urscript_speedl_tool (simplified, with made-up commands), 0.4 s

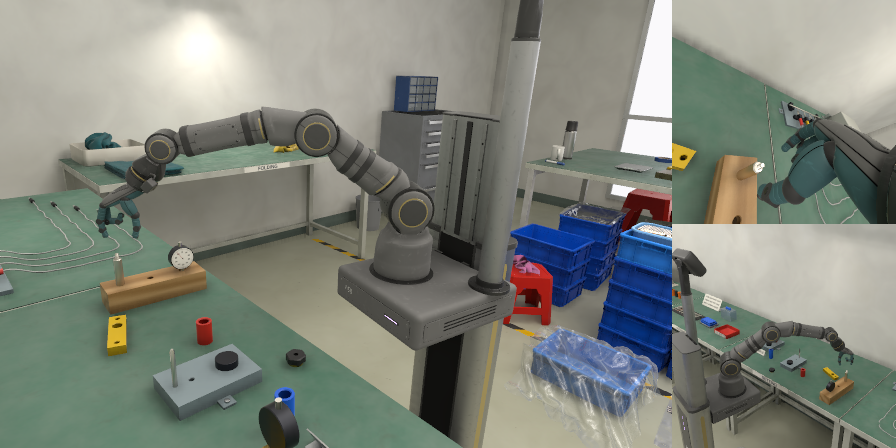R -453 354 946, 0 100 1, -100 0 -2, 34, tips 13 8 104, 12 71 105, 5 37 62. Base. Camera 1324, 1 32 95, 100 -3 0

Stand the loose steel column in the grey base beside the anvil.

speedl(in_tool([0.002, 0.011, 0.014, 0.01, 0.00, 0.00]), a=5)
rq_move(149)
set_thumb([0.000, 0.000, 0.000])
set_index([0.000, 0.000, 0.000])
set_middle([0.000, 0.000, 0.000])
set_base([0.000, 0.000, 0.000])
